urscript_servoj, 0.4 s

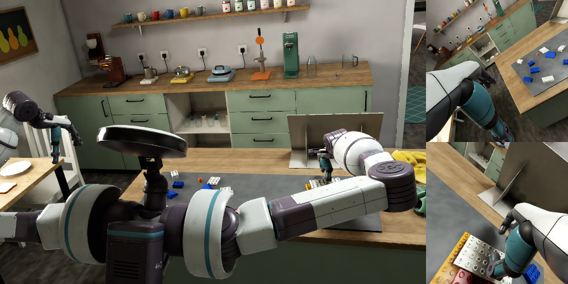R joints 142 70 -118 96 -93 44 -165, 796 -456 59, 1 1 -100, 97 23 1, 29, tips 24 24 136, 24 93 137, 9 54 93. L joints 118 107 -32 131 110 -96 31, 362 459 394, 0 0 -100, -100 0 0, 119, tips 21 14 152, 30 -130 154, 6 -130 154. Torso joints 373. Base. Camera -707 -503 962, 85 31 -42, 28 -95 -13
servoj([2.4849, 1.2153, -2.0642, 1.6713, -1.6163, 0.7667, -2.8751]) # right
rq_move(192) # right
set_thumb([0.024, 0.024, 0.136]) # right
set_index([0.024, 0.093, 0.137]) # right
set_middle([0.009, 0.054, 0.093]) # right
servoj([2.0564, 1.8606, -0.5662, 2.2818, 1.9197, -1.6802, 0.5370]) # left
rq_move(0) # left
set_thumb([0.021, 0.014, 0.152]) # left
set_index([0.030, -0.130, 0.154]) # left
set_middle([0.006, -0.130, 0.154]) # left
set_torso([0.373])
set_base([0.000, 0.000, 0.0000])

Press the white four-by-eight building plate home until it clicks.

servoj([2.4650, 1.2007, -2.0669, 1.6651, -1.6495, 0.7478, -2.8563]) # right
rq_move(197) # right
set_thumb([0.024, 0.024, 0.135]) # right
set_base([0.000, 0.000, 0.0001])
